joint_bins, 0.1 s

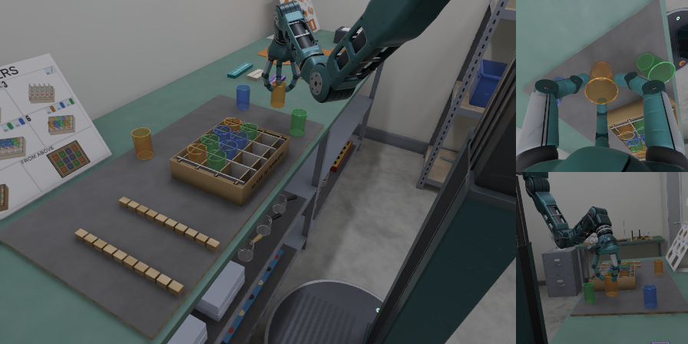R joints 39 31 87 -14 -80 -161, 464 -351 133, 0 -1 -100, -48 87 -1, 44, tips 0 -31 152, 26 15 152, -26 15 152. Torso joints 715. Base. Camera 57 622 569, 34 -72 -61, -88 -47 5

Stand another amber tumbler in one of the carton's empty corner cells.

123 122 148 129 114 123 50 128 128 128 128 128 128 128 128 128 128 128 128 128
